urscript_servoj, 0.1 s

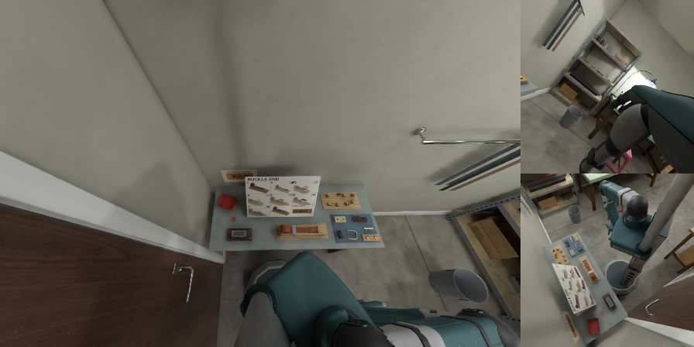R joints 32 98 131 -115 4, 309 -138 179, 42 -23 -88, 71 -51 48, 68, tips 15 -10 124, 15 101 125, 6 44 74. Torso joints 949. Base. Head 55 60. Camera -22 227 1104, 29 41 -87, 82 -57 0
servoj([0.5660, 1.7178, 2.2867, -2.0082, 0.0624])
rq_move(75)
set_thumb([0.015, -0.010, 0.124])
set_index([0.015, 0.101, 0.125])
set_middle([0.006, 0.044, 0.074])
set_torso([0.949])
set_base([0.000, 0.000, 0.0000])
set_head([0.9610, 1.0473])

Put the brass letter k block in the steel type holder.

servoj([0.5325, 1.7001, 2.2831, -2.0008, 0.1586])
rq_move(125)
set_thumb([0.015, 0.003, 0.125])
set_index([0.015, 0.086, 0.126])
set_middle([0.006, 0.044, 0.075])
set_base([0.000, 0.000, -0.0001])
set_head([0.9591, 1.0472])
